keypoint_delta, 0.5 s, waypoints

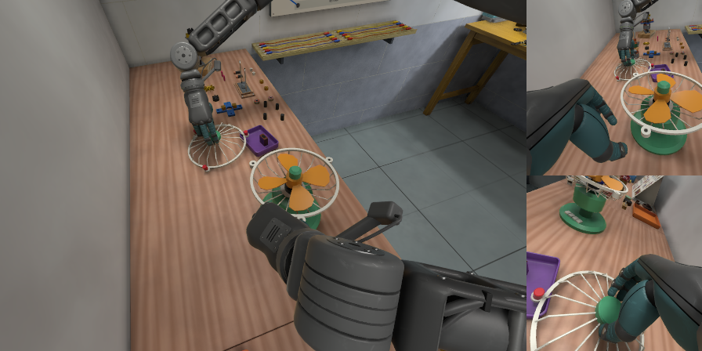R -164 496 587, 12 99 5, 16 3 -99, 44, tips 15 16 124, 24 73 125, 6 75 126, -10 40 66. L 38 375 191, 26 91 32, 78 0 -62, 18, tips 15 -24 125, 15 -70 125, 6 -43 74, -10 -40 66. Base. Camera 560, -1 76 64, 100 1 0

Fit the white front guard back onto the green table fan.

R500501500504500483498499517t500498500i499496500m500490500r500500500 L500500500497500503504500497t500500500i500501500m500500500r500500499 B500500500
